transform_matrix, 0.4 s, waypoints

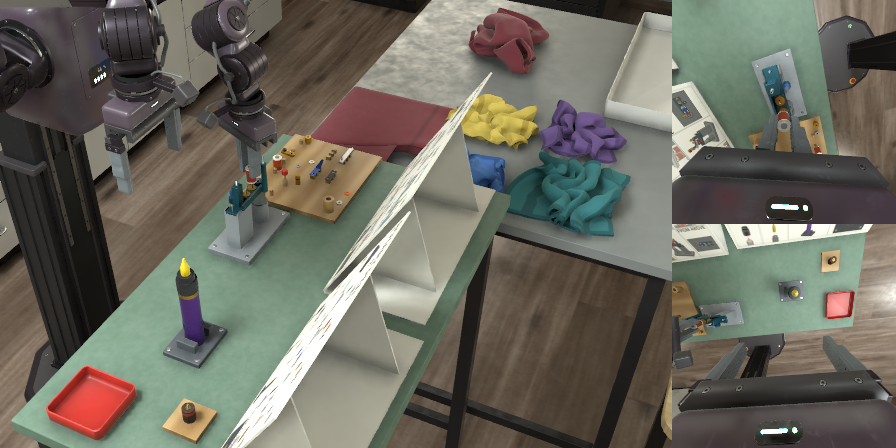R 441 -289 328, 0 0 -100, 0 -100 0, 110. L 438 -21 147, 0 1 -100, -93 37 1, 17. Base. Camera 1134 -1083 1047, -34 69 -63, 90 44 0
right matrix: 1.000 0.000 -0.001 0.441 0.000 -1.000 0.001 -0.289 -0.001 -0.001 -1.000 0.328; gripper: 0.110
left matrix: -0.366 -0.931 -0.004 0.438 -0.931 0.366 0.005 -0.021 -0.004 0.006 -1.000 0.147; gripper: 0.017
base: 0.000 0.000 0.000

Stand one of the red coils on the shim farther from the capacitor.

right matrix: 1.000 0.000 -0.001 0.442 0.000 -1.000 0.000 -0.290 -0.001 0.000 -1.000 0.328
left matrix: -0.366 -0.931 -0.004 0.438 -0.931 0.366 0.005 -0.020 -0.003 0.005 -1.000 0.141; gripper: 0.008
